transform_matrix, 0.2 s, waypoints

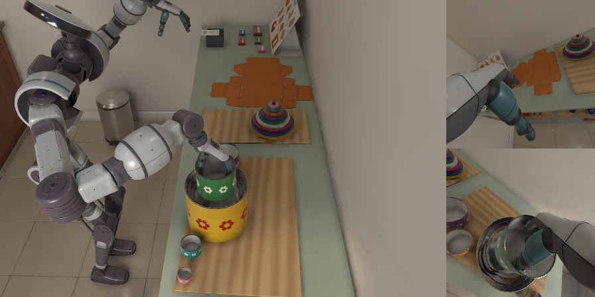R 661 -349 262, -21 -4 -98, 98 5 -21, 77, tips 20 20 157, 30 131 153, 6 104 159. L 404 555 370, 0 0 -100, -92 -38 0, 119, tips 21 14 152, 30 -130 154, 6 -130 154. Base. Camera 796 -1473 1373, -6 75 -66, 100 6 -2
right matrix: -0.063 0.976 -0.209 0.661 0.998 0.055 -0.042 -0.349 -0.030 -0.211 -0.977 0.262; gripper: 0.077; thumb: 0.020 0.020 0.157; index: 0.030 0.131 0.153; middle: 0.006 0.104 0.159
left matrix: 0.382 -0.924 0.000 0.404 -0.924 -0.382 0.004 0.555 -0.004 -0.001 -1.000 0.370; gripper: 0.119; thumb: 0.021 0.014 0.152; index: 0.030 -0.130 0.154; middle: 0.006 -0.130 0.154
base: 0.000 0.000 0.000

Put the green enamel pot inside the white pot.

right matrix: -0.054 0.977 -0.206 0.661 0.998 0.047 -0.040 -0.349 -0.029 -0.208 -0.978 0.242; gripper: 0.119; thumb: 0.033 -0.050 0.132; middle: 0.001 0.156 0.141
